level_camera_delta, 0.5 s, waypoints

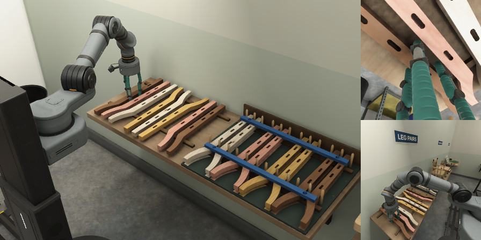R -293 1128 1841, -1 100 -1, 73 0 -68, 55. Base. Camera 1159, -3 57 82, 100 5 0

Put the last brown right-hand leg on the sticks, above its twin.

R500500500500500500477 B500500500
